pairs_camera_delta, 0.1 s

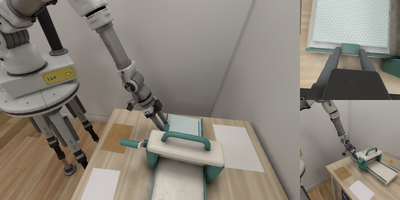R 62 113 625, 50 73 47, -23 63 -74, 40. Camera 550, -1 -76 -65

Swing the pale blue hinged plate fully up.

position x=+0 y=-1 z=-1 rotation rx=+0.0 ry=-0.1 rz=+0.0 grip=-4
